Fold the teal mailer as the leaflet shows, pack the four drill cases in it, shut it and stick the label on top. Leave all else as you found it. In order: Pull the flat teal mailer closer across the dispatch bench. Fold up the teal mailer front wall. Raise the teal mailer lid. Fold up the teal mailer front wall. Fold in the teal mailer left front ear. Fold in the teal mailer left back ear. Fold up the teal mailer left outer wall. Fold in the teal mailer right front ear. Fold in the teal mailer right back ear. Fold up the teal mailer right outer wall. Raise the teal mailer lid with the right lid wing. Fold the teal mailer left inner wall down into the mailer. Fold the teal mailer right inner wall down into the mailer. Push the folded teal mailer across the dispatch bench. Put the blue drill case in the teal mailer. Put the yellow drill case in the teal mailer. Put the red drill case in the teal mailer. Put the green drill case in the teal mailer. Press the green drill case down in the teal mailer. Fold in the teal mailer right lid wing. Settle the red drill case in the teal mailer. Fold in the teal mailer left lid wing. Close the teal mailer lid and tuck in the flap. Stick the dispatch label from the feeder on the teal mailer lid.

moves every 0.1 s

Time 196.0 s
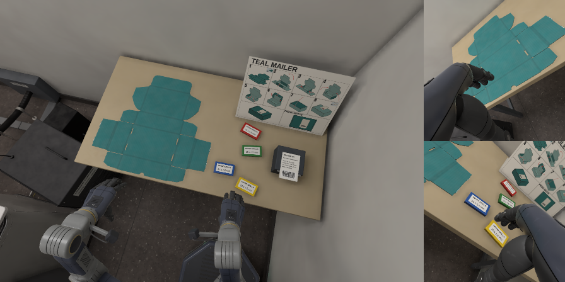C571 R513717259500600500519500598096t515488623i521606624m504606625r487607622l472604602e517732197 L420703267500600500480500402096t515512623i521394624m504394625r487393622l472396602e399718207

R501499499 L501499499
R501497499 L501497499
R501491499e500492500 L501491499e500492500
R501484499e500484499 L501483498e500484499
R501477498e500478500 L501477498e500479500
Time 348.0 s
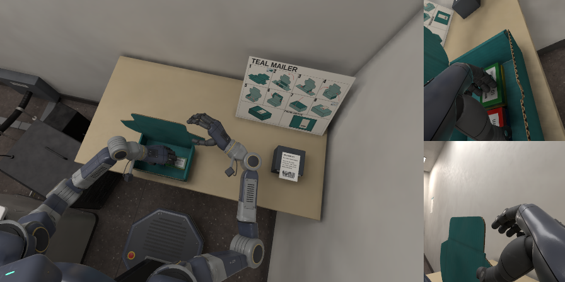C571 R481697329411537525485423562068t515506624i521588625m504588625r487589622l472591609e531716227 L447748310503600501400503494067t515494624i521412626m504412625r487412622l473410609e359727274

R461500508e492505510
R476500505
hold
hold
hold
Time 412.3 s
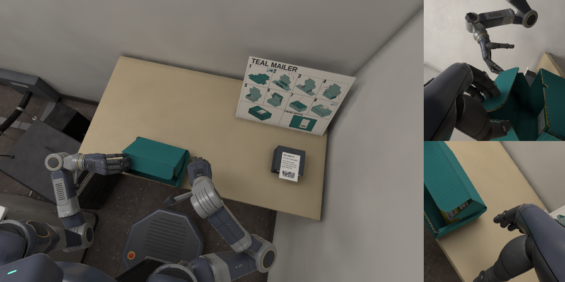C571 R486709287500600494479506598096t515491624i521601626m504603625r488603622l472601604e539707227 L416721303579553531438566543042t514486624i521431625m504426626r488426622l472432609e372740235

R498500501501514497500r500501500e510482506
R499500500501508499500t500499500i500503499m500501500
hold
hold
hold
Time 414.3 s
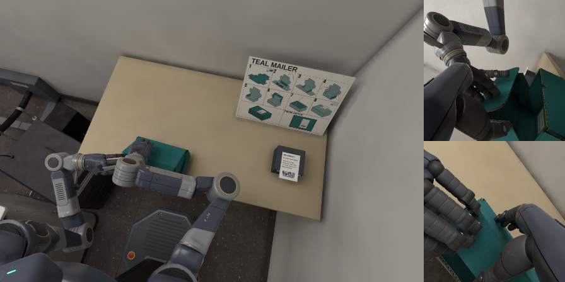C571 R433720307501599490490510599096t515490624i521603625m504604625r488604622l473601604e509690275 L416721303579554531438566543043t515487624i521431625m505427626r488426622l472432609e372740235

Ri500501500 L500499500i500499500
L492493502t500501500i500495501m499498500r500497500l500495501
R500503498498499499500 L482487505t500499500i500493500m499497499r500496500l500491500
R500502498 L472487510t500507500i500484500m500487499r500487500l499480500
Rt500504501m500498500r500495500l500498501 L463489514t500499500i500494500m500495500r500496500l500489500
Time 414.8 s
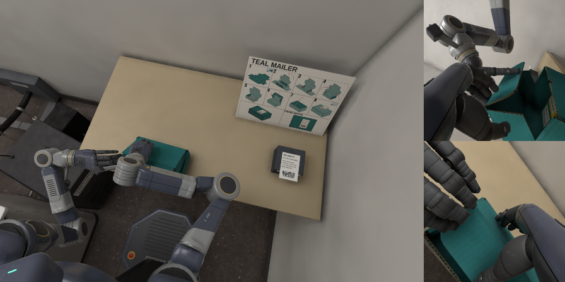C571 R433721307501599489489511599096t515489623i520606624m504604625r488604622l473601604e509690275 L407717307578554531438566543056t515490624i521418625m504418625r488417622l472415610e366740239

Rt499508502i501496501m500497500 L457491517t500507500i500490500m500490500r500491500l500489498e467492522
L459494520499500502500t500502500i500497500m500497500r500497500l501498499e465490522
Rt499508502i501493502m500496500r500497500l499499501 L474501524495499507500t500511500i500489500m500489500r500489500l501494498e469488524
L492508528492498512500t500503500i500497500m500497500r500498500l500498500
Rm500496500r500497500l500499501 L503511529491498515500t500509500i500491500m500491500r500491500l499492497
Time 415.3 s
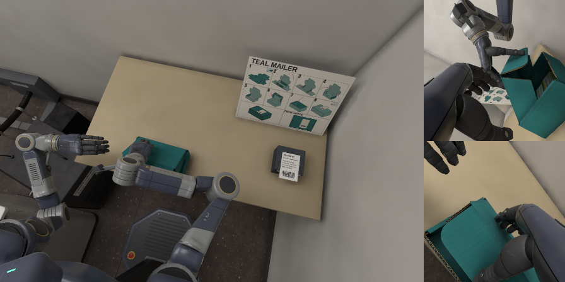C571 R433721307502599489489511599093t515495625i521604624m504600625r488597622l472597606e509690275 L392717319573563528431562538073t515497624i521409626m504409625r487409622l473409608e350734252

Rt500502501i500495502m500498501 L507512528491498515500t500504500i500496500m500496500r500496500l499495498
Rt500501500i500496501m500499500 L508512528491498515500t500507500i500494500m500493500r500493499l500494497
Rt499500500i500497501 L508512527490498515500i500496500
Rt499500500 L508512527490498515500t500504500i500496500m500496500r500496500l499494497
Rt499500500m500501500 L508513527491498514500t500504500i500496500m500496500r500496500l499494497
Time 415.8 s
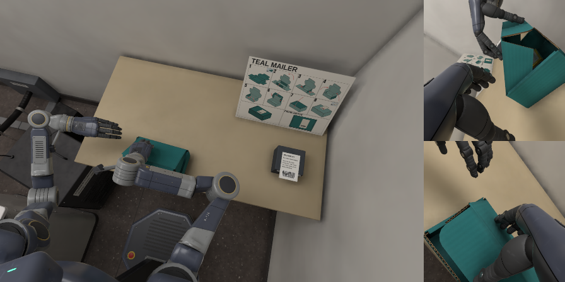C571 R433721307502599489489511599092t515494625i520602625m504598625r488596622l473595607e509690275 L395726336548587513413544524091t515506624i521400626m504401625r487400622l473404606e343724269

L508513527491498514500e495475532
Ri501499500 L509513527491498515500t500503500i500498500m500497500r500497500l499494497
L512514527491498515500
Rt500501500 L518516524492499514500i500499500m500498500r500498500
L529519512495499509500
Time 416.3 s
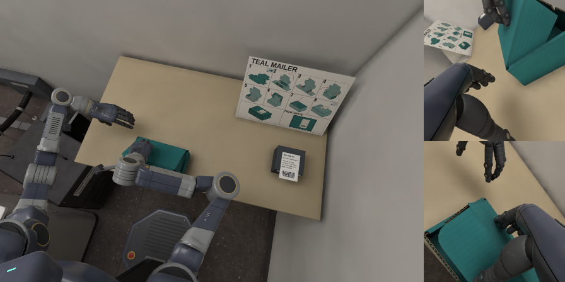C571 R433721307502599489489511599093t515493624i521602625m504599625r488596622l473595607e509690275 L402735351523597498404523516096t515509624i521398625m504397625r487396622l472399604e345710287

Rt500501500 L540520499498499504500
L545520490
Ri500501500 L545518487
L541515483e513511496
R501500498 L535511480e508510494
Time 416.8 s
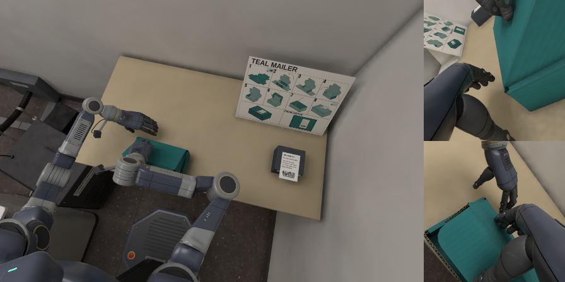C571 R433721307502599488489512599094t515493624i521603625m504599625r488596622l473595607e509690275 L425746345521598497403521515096t515510624i521397625m504396625r487396622l472399604e354715288

R501500498500500500500 L521506478
L507502478
R500500499 L501500486
Rt499500500
hold
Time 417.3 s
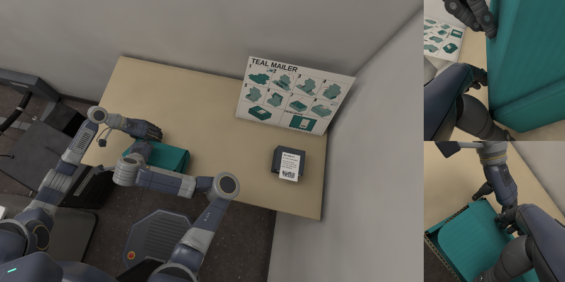C571 R433721307502599488489512599094t515492624i521603625m504599625r488596622l473595607e509690275 L428747338521598497403521514096t515510624i520397625m504396625r487396622l472399604e354720283

Li501499500
R501500499501500500500
R501503499504500501500
R502507499507500501500
R503509500508500501500
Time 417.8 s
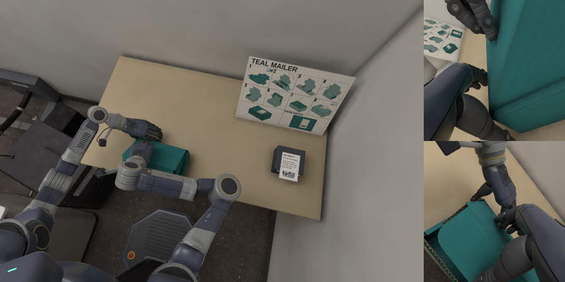C571 R433723307501600496489505599094t515492624i521603625m504599625r488596622l473595607e510692274 L428747338521598497403521515096t515510624i521396625m504396625r487396622l472399604e354720283

R502509501508500501500
R501509501507500501500
R501509501506499501500t500502501e507504494
R501509500505499500500t500499500i500501500m500505500r500508500l499508496 Li501500500
R502508500505500500500
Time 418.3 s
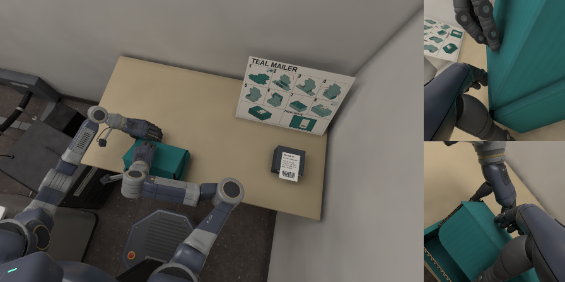C571 R434728309500600507488493599096t516489623i521603625m504602625r488601622l473599605e513695271 L428747338521598497403521515096t515510624i521397625m504396625r487396622l472399604e354720283

R501505500
hold
Rt499503501
R500501499 Li502499500
R500502499t498504501i500502499
R500506498498500500500t498505501
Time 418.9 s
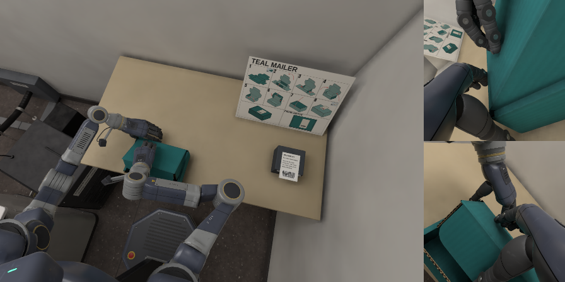C571 R434729309499600508489492599096t515488623i521602625m504604625r488604622l472602604e514696270 L428747338521598497403521515096t515510624i521396625m504396625r487396622l472399604e354719283

R500511497496500500500 Li501499500
R500513495498500500500
R499514494500500499500t499504501
R499510496500500499500
R500506498t498504501i501501499
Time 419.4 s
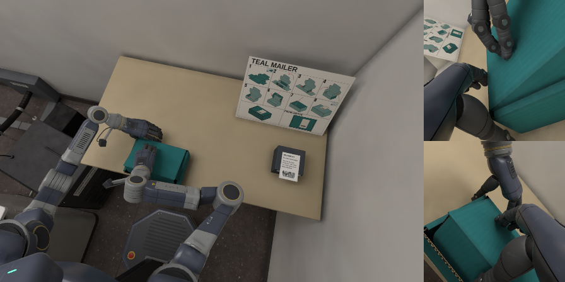C571 R433733307499600509489491599096t515489623i520603625m504604625r488604622l472602604e514699268 L428747338521598497403521514096t515510624i521396625m504396625r487396622l472399604e354719283

Rt498505501
Rm501499500
Rt498503501i502504499m501502501r500503500l500503498
R500503498496500499500t498502500
R499502497493501499500
R497499497490505499500i501502499
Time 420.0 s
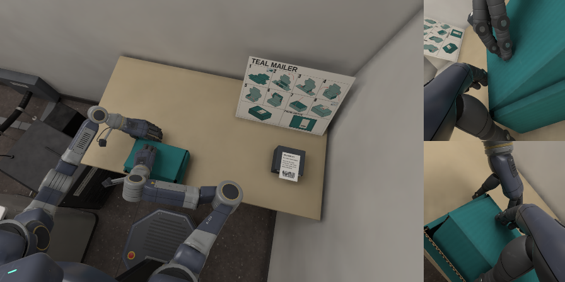C571 R433733306500600504491496600096t514490623i522607624m504608625r488607622l473602604e513698269 L428747338521598497403521514096t515510624i521397625m504396625r487396622l472399604e354719283

R496496497487509500500e484494512
R496495497486510500500t501498500i501500500
R496496496488509499500t501497500m499496501
R498503494492506499500m499495501
R499510493t501499500m498493501
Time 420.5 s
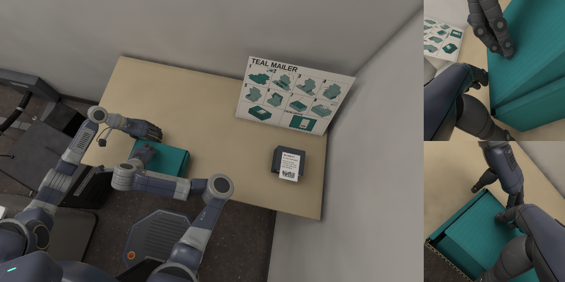C571 R431731305500599488506512599096t515488623i522606624m505611625r488607622l473602604e505696274 L428747338521598497403521515096t515510624i522397625m504396625r487396622l472399604e354720283

R500514493i500500499 Li499500500
R500513495i499500500m498492501
R501509496m499492501
R501506496m499492502
Rm499491502
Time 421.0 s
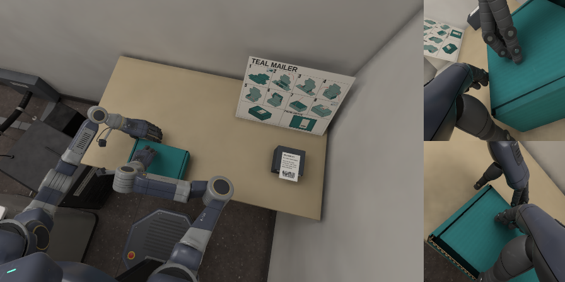C571 R431734305500599489506511599096t515488623i521606624m504609624r488607622l473602603e505699273 L428747338521598497403521515096t515510624i521397625m504396625r487396622l472399604e354720283

hold
R501503496t500503501i500496501m500489502r500496500l499497502 L500496500
R502494496t500504501i500495501m500491501r500495500 L499479502
R503483496t500508501i500493501m500488501r500492500l500496502 L497460505
R503475497t500512500i500489500m500489500r500489500l500496502e500488506 L497452506
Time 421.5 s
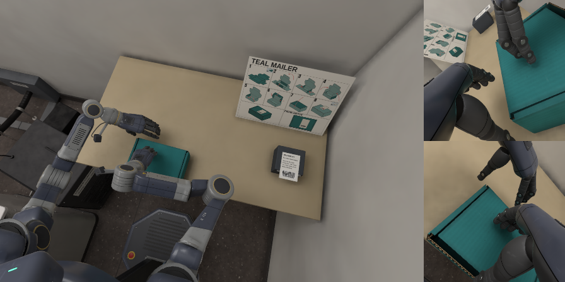C571 R432730304500599487506513599088t515495625i521598626m504597625r488599622l472598606e505697274 L427735340521598497403521515096t515510624i521397625m504396625r487396622l472399604e354716286

R502475497t500512502i500494501m500497501r500493500l500496502e500486507 L497455506
R501485499t500501500i500499500m500497501r500499500l500499500 L498473503
R501495499t500506500i500498500m500498500r500498500l500497501 L499492500
Rt501523498i499487500m500492499 L500499499
Rt500500499i500498499m500498499
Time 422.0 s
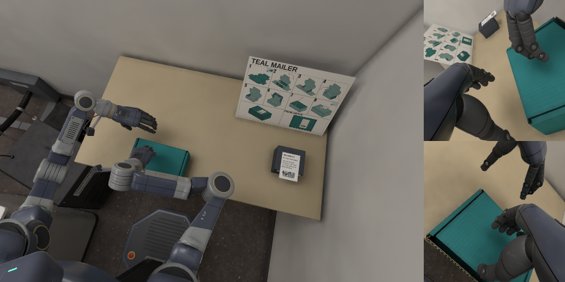C571 R432724303500599486506514599057t516515625i521586626m504589625r488592622l473590609e505694276 L427726341521598497403521515096t515510624i521397625m504396625r487396621l472398604e353711291

hold
R500500499t499488500 B495496499
B485489498
B475482498
Rm500500501 B466475497
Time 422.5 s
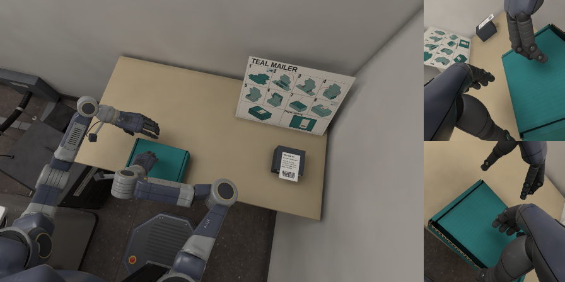C571 R436725295500599486506514599073t515503625i521591625m504591625r488592622l473590609e508694268 L431726333521598497404522515096t515510624i521397625m504396625r487396622l472398604e356711284

B459469496
B454466495
B451465495
B451464495
B453465495
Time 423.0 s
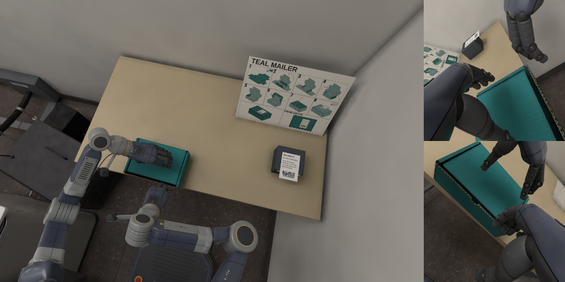C571 R451724264499599486508514599073t515503625i521591625m504591626r488592622l473590609e522694238 L446726302521598497404521517096t515510624i521397625m504396625r487396621l472398604e370711256

B457468495
B462473496
B470478497
B480485498
B490493499
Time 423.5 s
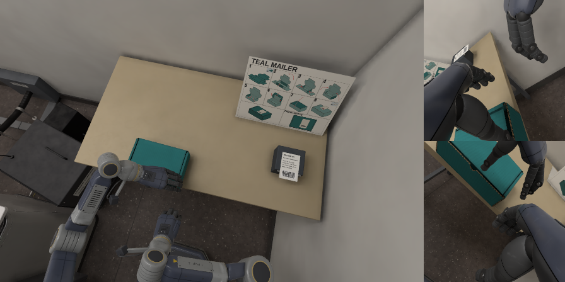C571 R460724244499599487510513599073t515503625i521591625m504591626r488592622l473590609e531694215 L456725282521598497404521518096t515510624i521397625m504396625r487396621l472398604e380711236

hold
hold
hold
hold
hold
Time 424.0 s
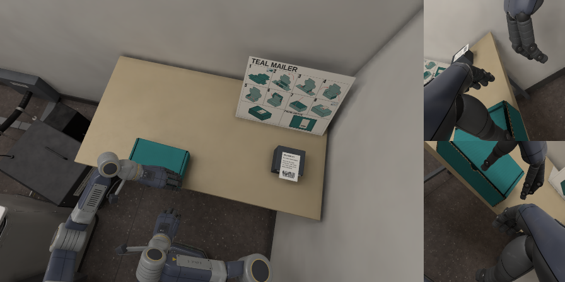C571 R459725245499599486510514599073t515503625i521591625m504591626r488592622l473590609e531694214 L455726283521598496404521518096t515510624i521397625m504396625r487396622l472398604e380711235

hold
hold
hold
hold
R504499499i500498501l499502500 L499499500t500499500r500501500l500501501
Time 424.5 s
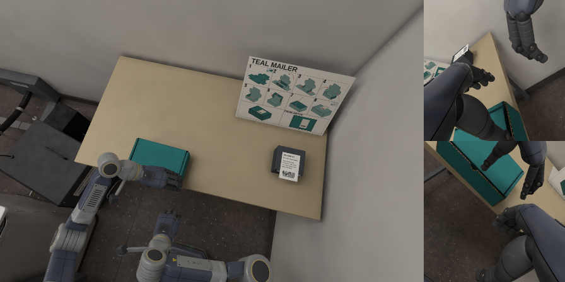C571 R460725245499599486510514599073t515503625i521591625m504591626r488592622l473590609e532694214 L455726283521598496404521518096t515509624i521397625m504396625r487396622l472399604e380711235

R522497502501498501500t500502500i500497501r500498500 L493498504500498499500t500495501i500501500m500501500r500505500l500502501
R542494506503495503500t500509500i500493500m500497499r500496500l500499500 L488497510500496497500t500483503i500507502m500504500r500505500l500503501
R552493508504495504500t500501500i500500499m500499500e549504463 L486497513500495497500t500495500i500505500m500505500r500505500l500502501
R553494508504496503500t501514500i500494500m500495500r500497500l500498501 L485497513500495497500t500495499i500508500m500508500r500505500l500504502
R551494508504497502500t500500499i500499500m500497500r500498500 L484496514501495497500t500503499i500507499m500510500r500505500l500506503
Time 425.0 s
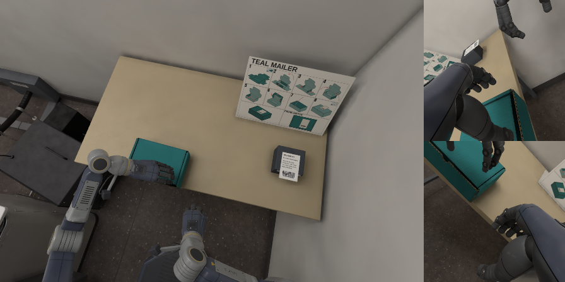C571 R484722249495600492502508600058t516512625i521584625m504587625r488587622l472589609e551696199 L448725289526596498404526511079t515499625i521406626m504404625r487404621l472403606e378711234

R550494508505498502500t500506499i500495500r500497500l500497500 L484497514501495497500t500496499r500509500l500507503
R550494508505499502500t499496500i500501500m500498500e526505457 L484497513500495497500i500503500m500505500r500505500l500505502
R551494508506500502500t500499500i500499500m500497500r500497500e522503458 L484497514500495497500t500493500i500507500m500508500r500508500l500505501
R551495508507501501500m500497500l500499500e516505460 L484497514500496497500t500495500i500509500m500505500l500505501
R551495508507502501500t500502500i500497500m500497500r500497500l500497500e511507463 L485497513500496497500t500491500m500508500r500508500l500508500
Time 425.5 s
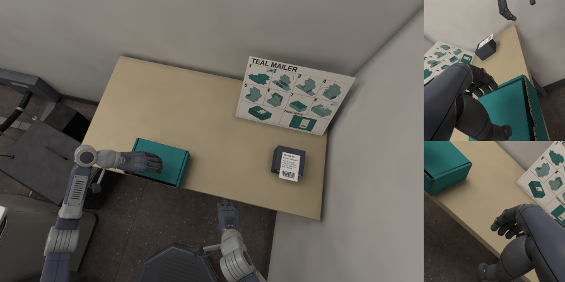C571 R512719254492600503501497600057t515511624i521583625m504583625r488584622l473586609e564699175 L440723298532595500405532502061t515492624i521417626m504415625r487415621l472413609e376710234

R550495508507502501500t500507500i500497500e507508465 L484496513501495497500t500490500i500504500l500505500
R550496508508502501500t500503500i500497500m500497500r500497500l500497500e504508467 L484497514500495497500t500493500i500508500m500508500r500508500l500507500
R550497508508503501500t500506500i500496500e501508471 L484497514500495496500t500496500i500505500r500505500
R550498507508503500500t501514498i500492499m500495499r500497500l500497500e499508475 L484497513500495496500t500494500i500508500m500508500r500508500l500508500
R550498507509503499500t500502500i500498500m500499500e498507478 L484497513501495497500t500491500i500506500r500505500l500504500
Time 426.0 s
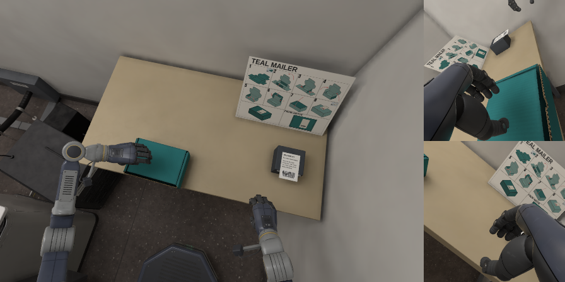C571 R537717259491598517505483598042t515520624i521576625m504579625r488580622l473581609e566703157 L432722305538592504408538494042t515482624i521425626m504425626r488424622l473423609e374708234

R550497508510504499500t500507499i500495500m500496500r500496500l500497500e497507482 L484497513501495497500t500489500i500509500m500508500r500508500l500507500
R550498508510504498500t499494501i500501501m500498501e497507486 L484497513500495497500t500491500r500505500l500504500
R550499507510504497500t500497500i500499500m500497500r500497500l500497500e497506489 L484497514500495497500t500494500i500506500m500509500r500508500l500507500
R550499507510504496500t500496501e497505492 L484497514500495497500t500496500i500506500m500506500r500505500l500507500
R549499508510504495500t500501500i500498500m500497500r500497500l500497500e497504496 L484496513500495497500t500496500i500506500m500506500r500505500
